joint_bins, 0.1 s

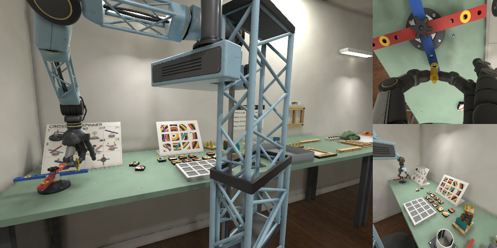R joints -73 82 -50 97 85 47 22, 591 393 99, 4 -2 -100, 76 -64 4, 11, tips 0 -20 157, 30 97 176, 0 14 159, -30 96 176. Torso joints 858. Base. Camera -340 553 392, 72 -68 -12, -69 -73 0

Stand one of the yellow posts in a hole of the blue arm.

129 129 127 124 124 131 132 0 128 128 128 128 128 128 128 128 128 128 128 128 128 128 128 128
